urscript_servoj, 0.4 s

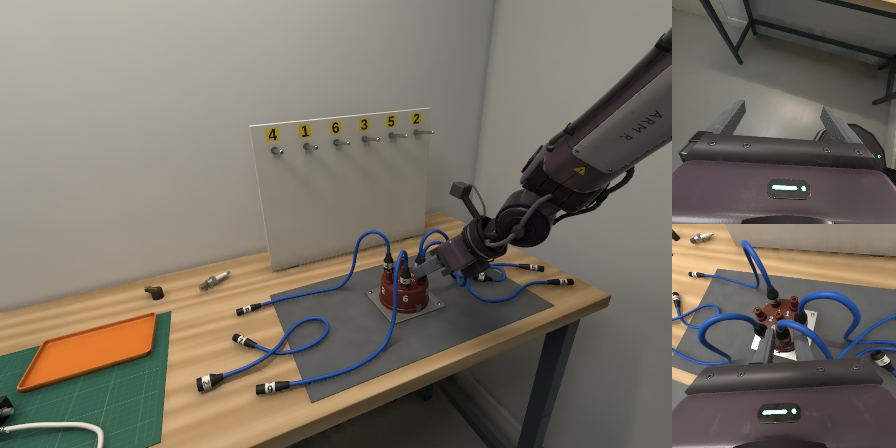R joints 137 -10 135 119 31 -20 15, 530 -461 910, 67 -27 -69, -44 -90 -7, 26. L joints 105 121 -76 140 -69 18 -94, 369 356 981, 61 -30 -73, -50 -86 -7, 110. Torso joints 601. Camera 463 91 1246, 37 -84 -40, -92 -38 -6
servoj([2.3992, -0.1680, 2.3637, 2.0802, 0.5459, -0.3467, 0.2630]) # right
rq_move(195) # right
servoj([1.8389, 2.1163, -1.3326, 2.4419, -1.2082, 0.3187, -1.6342]) # left
rq_move(0) # left
set_torso([0.601])

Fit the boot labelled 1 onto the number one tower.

servoj([2.4065, -0.1808, 2.3589, 1.9282, 0.5368, 0.0633, 0.4510]) # right
